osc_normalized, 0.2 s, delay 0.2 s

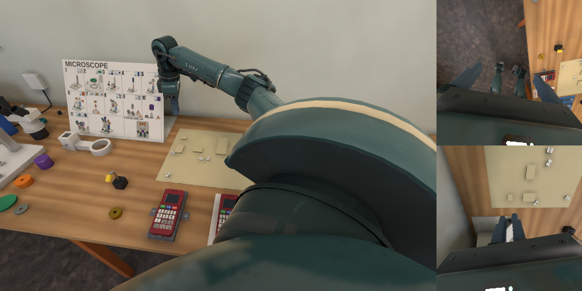R 524 -472 922, 1 0 -100, -62 79 -1, 13. L 471 96 1120, 0 0 -100, 0 -100 0, 110. Base. Head -57 43. Camera 75 -69 1285, 40 -61 -68, -84 -55 0

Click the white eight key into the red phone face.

[-0.194, 0.273, 0.011, -0.002, -0.002, 0.313, 0.84, 0.000, 0.000, 0.000, 0.000, 0.000, 0.000, -1.00, 0.000, 0.000, 0.000, 0.000, 0.000]
